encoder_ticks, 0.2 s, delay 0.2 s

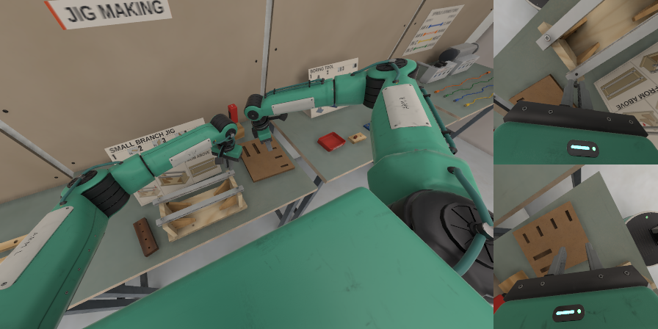R joints 94 49 -114 99 82 -87 -19, 568 -358 217, -11 -32 -94, -94 35 0, 38. L joints 70 -4 -84 74 -112 90 -148, 553 -156 192, 0 0 -100, 71 71 0, 10. Torso joints 761. Base. Camera 125 -35 765, 55 -26 -79, -43 -90 0
3116,2602,748,3170,2983,1057,1836,38,2841,2002,1087,2886,779,3076,359,10,761,0,0,2048

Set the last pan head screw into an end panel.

3116,2603,748,3170,2982,1058,1836,38,2830,2011,1077,2896,771,3065,363,0,761,0,0,2048
